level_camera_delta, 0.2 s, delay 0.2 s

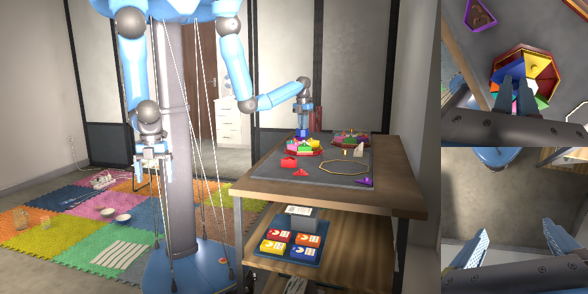R -235 350 1001, 0 100 0, 99 0 -10, 94. L 413 328 1636, 0 100 0, 65 0 -76, 13. Base. Camera 1268, -1 25 97, 100 5 0

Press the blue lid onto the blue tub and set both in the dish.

R500500500 L500518500500500500487 B500500500
